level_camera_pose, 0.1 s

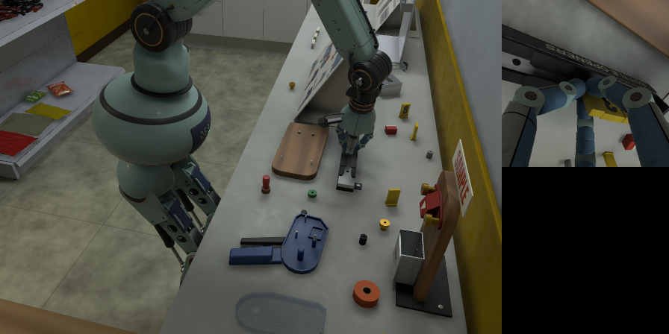R 261 656 920, 1 98 22, 29 -21 93, 4, tips 0 -8 146, 8 4 147, -12 7 146. Base. Camera 704, 0 62 79, 100 0 0
R565664480501598522529479593004t500500500i500500500m500500500 B500500500

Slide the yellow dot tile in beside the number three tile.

R565664480501598522529479593009t500497500i503502500m498502500
